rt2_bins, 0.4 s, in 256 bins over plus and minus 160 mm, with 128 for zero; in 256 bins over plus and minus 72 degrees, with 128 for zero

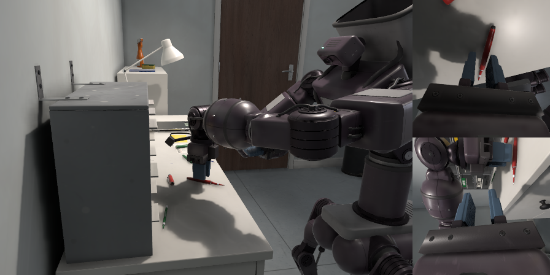R 599 67 109, 96 27 -10, -2 -26 -96, 27. L 754 79 33, 0 0 -100, -57 -82 0, 21. Camera 911 946 392, -18 -95 -27, -98 18 2

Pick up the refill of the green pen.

0 128 128 128 128 128 128 183 146 191 142 127 128 116 102
